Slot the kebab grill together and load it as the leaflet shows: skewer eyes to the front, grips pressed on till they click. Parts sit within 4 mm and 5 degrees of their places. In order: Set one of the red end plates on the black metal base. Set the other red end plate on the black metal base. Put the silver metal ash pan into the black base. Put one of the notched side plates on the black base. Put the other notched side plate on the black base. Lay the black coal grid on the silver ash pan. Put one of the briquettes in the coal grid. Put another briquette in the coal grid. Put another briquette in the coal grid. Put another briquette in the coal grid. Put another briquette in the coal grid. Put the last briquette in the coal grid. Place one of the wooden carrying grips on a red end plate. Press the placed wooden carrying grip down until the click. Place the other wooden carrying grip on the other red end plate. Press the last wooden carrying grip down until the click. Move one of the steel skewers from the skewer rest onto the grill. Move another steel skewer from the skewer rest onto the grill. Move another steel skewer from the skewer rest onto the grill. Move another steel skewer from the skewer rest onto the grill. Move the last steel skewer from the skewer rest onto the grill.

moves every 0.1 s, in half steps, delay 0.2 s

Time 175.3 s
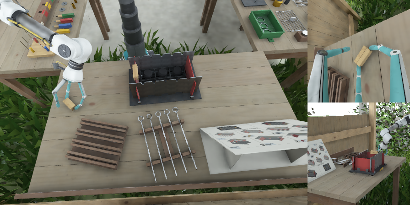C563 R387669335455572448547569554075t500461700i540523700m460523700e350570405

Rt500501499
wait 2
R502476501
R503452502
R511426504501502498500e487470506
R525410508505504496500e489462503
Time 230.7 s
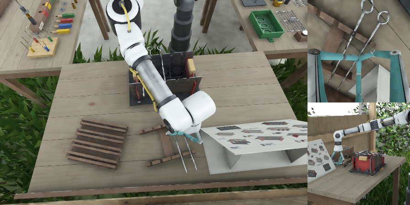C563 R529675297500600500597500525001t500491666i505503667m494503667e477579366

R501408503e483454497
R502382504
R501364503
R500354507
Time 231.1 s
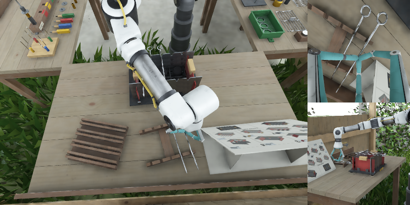C563 R529666297500600500597500525001t500492666i505503668m495503667e475576366

R501354514
R499368530
R497386549500502500500
R492410577502504501500
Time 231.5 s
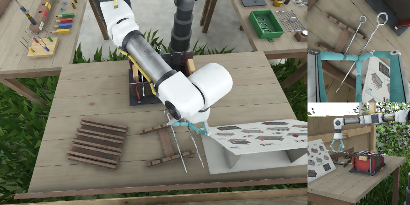C563 R529644298500600500597500525001t500492666i505503668m495503667e471566366

R488430602502506501500
R486452626502508501500
R484470641500508500500
R482482652502510501500
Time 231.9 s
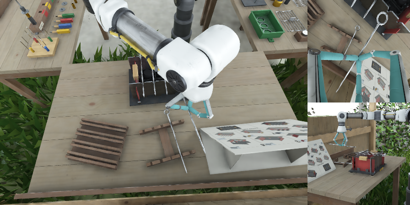C563 R528631309500600500597500523001t500492666i505503668m495503667e463559368

R483490655503510499500
R483496655503510499500
R485502656503510499500e429498549
R483510655503510499500
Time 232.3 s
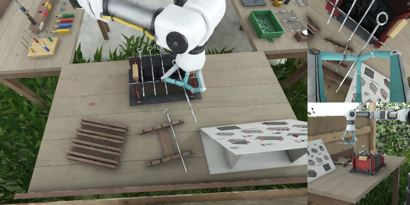C563 R525628332500600499598500518001t500492666i505503668m495503667e449559375

R484520653503510499500
R485538640502508501500
R486552622502506501500
R492566593502504501500
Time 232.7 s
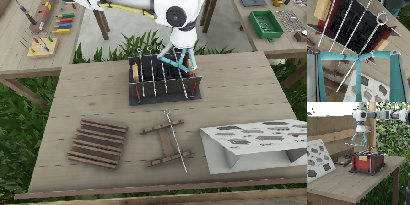C563 R522630355500600499599500513001t500492666i505503668m495503667e439558382

R495572564503504499500
R498568538
R499560518
R500550507
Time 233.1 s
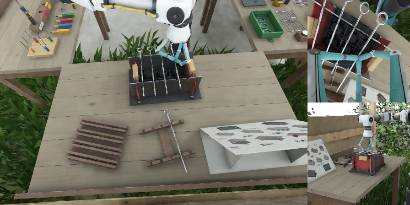C563 R520640369500600500599500510001t500492666i505503668m495503667e434561387

R501542503
R502528504
hold
hold
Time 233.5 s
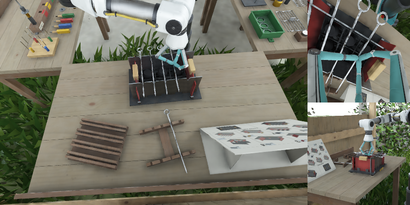C563 R520648370500600501600500510001t500492666i505503668m495503667e434564387

hold
hold
Rt500499500i499499498m501499498
Rt500495501i506503499m495503499
Rt500492502i510505500m490505500
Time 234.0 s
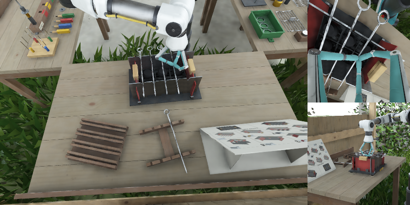C563 R520650371500600501600500510001t500492666i505503667m495503667e434565387

R501498503t500492502
Rt500496501
hold
hold
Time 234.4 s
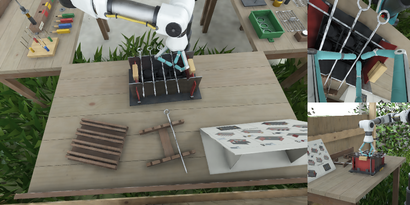C563 R520650371500600501600500510019t500484667i513508667m487508667e434565387

R501494503
R501478503
R501458503e491480507
R502426501
R501402498499496502500
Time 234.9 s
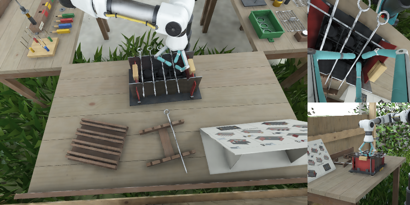C563 R520648371500600501600499510021t500483668i515508667m485509667e434565387

R501390491499486502500
R500392481500472500500
R500410468500456500500
R500432453500440500500
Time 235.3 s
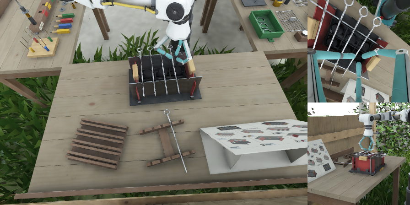C563 R520634370500600500599500513021t500483668i515508667m485509667e433560387

R500456444500428500500
R501476436500418500500
R500494433499414502500
R498506432499410502500e514498488
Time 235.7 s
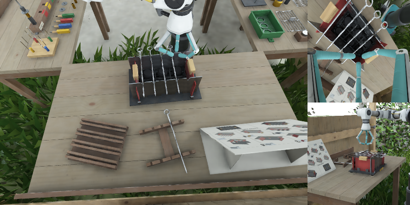C563 R520624362501600500590499543021t500483668i515508667m485509667e434558386

R498516432499410502500
R498522432498410499500
R498530432498410499500
R497534431498408499500
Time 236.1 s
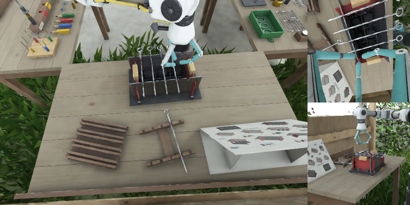C563 R519625351500600501560500580021t500483668i515508667m485509667e437557384

R498538429498408499500
R499540430498408499500
R499542430498410499500
R498542432497410501500
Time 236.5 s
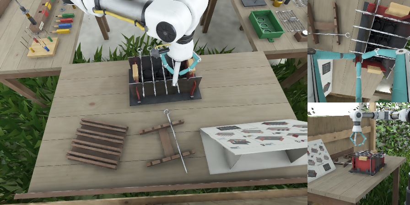C563 R519631340500600501515499599021t500483668i515508667m485509667e440559381

R498542432497410501500e527512481
R498542432497410501500e527506481
R499542430498408499500e530512481
R498540429498408499500e533514480
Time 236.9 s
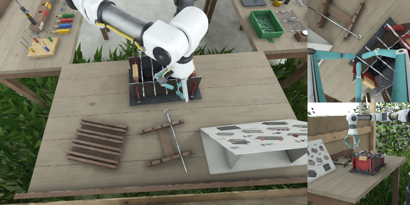C563 R519638329500600501467499595021t500483668i515508667m485509667e445562378

R497542431498408499500e536518479
R497542431498410499500
R498542432498410499500
R499542430498410499500
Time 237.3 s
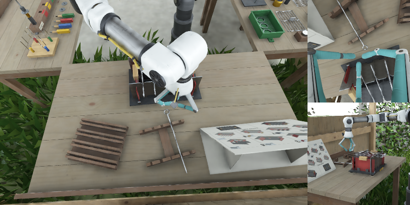C563 R518645317500600501427500568021t500483668i515508667m485509667e450563375

R498542432497410501500
R498540432497410501500
R499538434497414501500
R498536441498420499500
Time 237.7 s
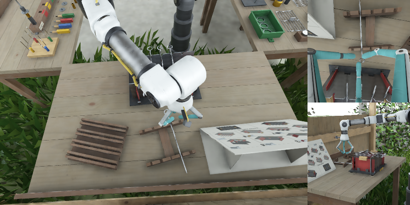C563 R518652306500600501403500526021t500483668i515508667m485509667e457566371

R499530451498432499500
R499522462498448499500
R501512479497468501500
R501504491
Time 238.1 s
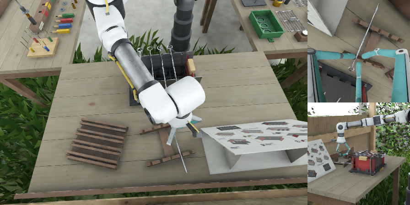C563 R518658296500600501401500485021t500483668i515508667m485509667e465569368

hold
R502498501500498500500
hold
hold
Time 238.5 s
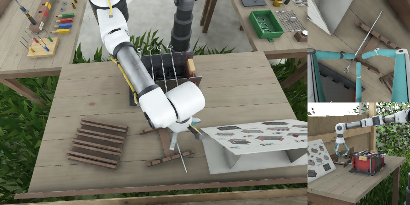C563 R518659294500600500403500475021t500483668i515508667m485509667e468570367

hold
R500518504
R500540504
R499564502
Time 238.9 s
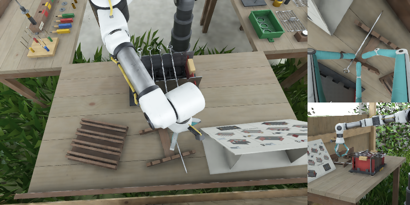C563 R518659294500600500403500474021t500483668i515508667m485509667e468570367

R499572502499500502500
R499568502
R501558503
R501538503
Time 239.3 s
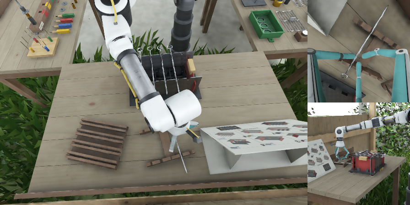C563 R518669294500600500403500474021t500483668i515508667m485509667e470574367

hold
hold
hold
hold
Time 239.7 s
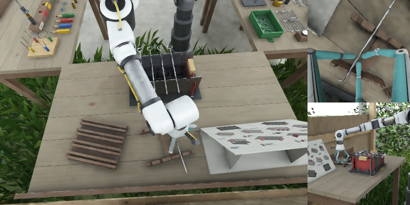C563 R517675294500600500403500474021t500483668i515508667m485509667e472578367

Rt500503500i498499500m502499500
Rt500505500i496498500m504498500
Rt500505500i496498500
Rt500505500i496498500m504498500
Rt500505500i496497500m504498500
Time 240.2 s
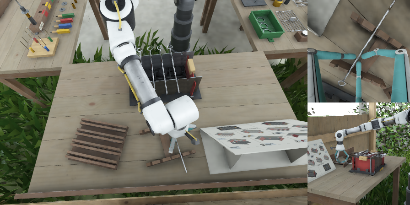C563 R517676294500600500403500474016t500486668i513507667m487508667e472578367

Rt500505500i496497500m504498500
Rt500500499i496497500m504497500
Rt500499499i496497500m504497500
Ri495497499m504497500
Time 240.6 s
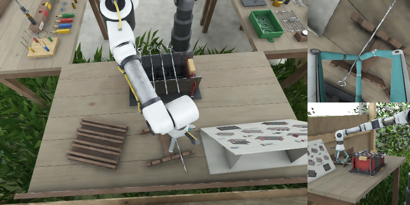C563 R517675294500600500403500474006t500491668i508505668m492506667e472578367

Ri496497500m504497500
Rt500503498i498498498m502498498
Rt500506496i495497495m504497496
R502496504
R502482504t500504498i496497497
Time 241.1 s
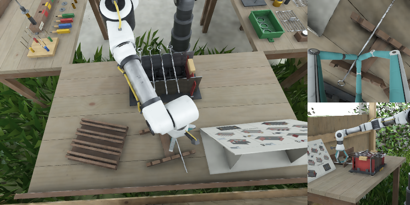C563 R517675294500600500403500474002t500489668i505503668m495503668e472578367

R502462504
R501438503
R500416504
R500392504
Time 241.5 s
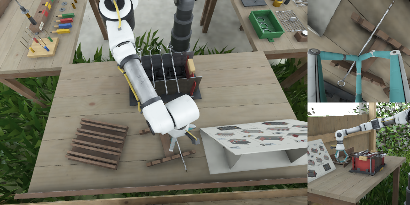C563 R518674294500600500403500474000t500491665i505503667m495503667e472577367

R502374508
R505364519
R507366535501502498500
R510378557
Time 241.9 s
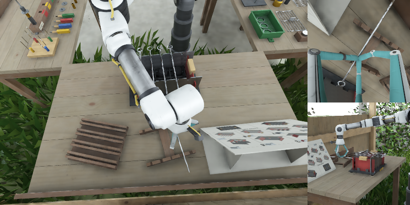C563 R517660294500600500403499474000t500491665i505503667m495503667e468571367

R514394578502504497500e443454522
R519416602502506497500e437468528
R521436622502508497500e435478531
R523458634502508497500e436486534
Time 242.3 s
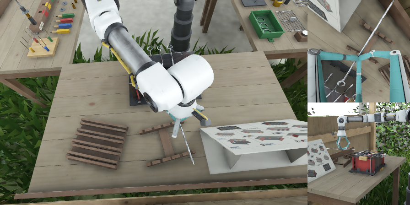C563 R519640301501600499403500475000t500491665i505503667m495503667e460562369

R525474642502508497500e437494537
R526488645503508495500
R528494646503508495500
R527500648503510495500
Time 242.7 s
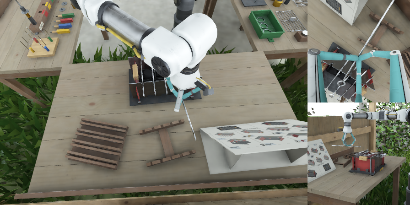C563 R522632320502600499402502479000t500491665i505503667m495503667e450559375

R527502648503510495500
R526508645
R525514642503508495500
R526526634502508497500
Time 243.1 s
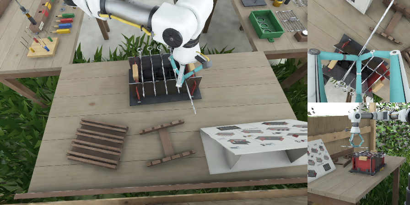C563 R526632342505600500401505484000t500491665i505503667m495503667e442560380

R522536620502508497500
R517548594e487514511
R512556567502504497500e492512509
R507554539
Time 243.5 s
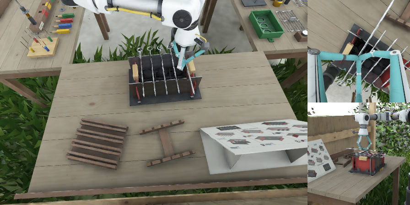C563 R530636363507600500401507489000t500491665i505503667m495503667e439561383

R504550521
R503544511
R501538505
R501526503
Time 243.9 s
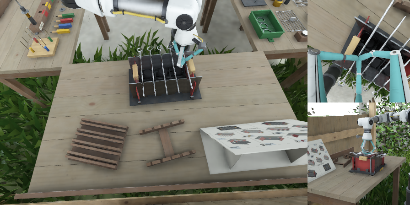C563 R532645371509600500401509490000t500491665i505503667m495503667e438563383

hold
Rm504497498
hold
hold
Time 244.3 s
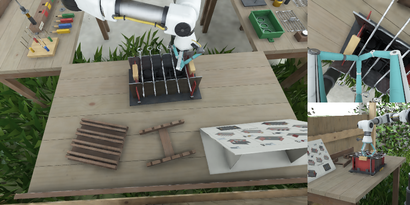C563 R531650372509600501401509490000t500492665i505503667m495503667e438565383

Rt500502500i497498498m503498498
Rt500499501i501500499m499500499
Rt500496502i506503500m494503500
Rt500495502i507504501m493503501
